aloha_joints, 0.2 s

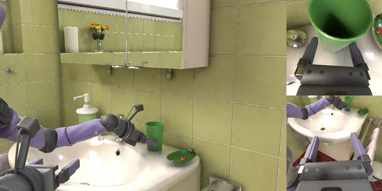R joints 14 42 5 139 -71 58 -37, 294 -62 159, 23 97 -7, 97 -23 5, 68. L joints 35 48 -6 83 -154 51 24, 512 420 36, 81 31 -50, 36 -93 0, 68. Torso joints 277. Camera 440 -571 380, 5 98 -17, 100 -5 0
[0.602, 0.844, -0.100, 1.449, -2.680, 0.892, 0.422, 1.00, 0.246, 0.730, 0.091, 2.421, -1.248, 1.012, -0.638, 1.00, 0.277]

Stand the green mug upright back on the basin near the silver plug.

[0.488, 0.919, -0.024, 1.658, -2.636, 1.040, 0.497, 1.00, 0.246, 0.730, 0.091, 2.421, -1.248, 1.012, -0.638, 1.00, 0.277]
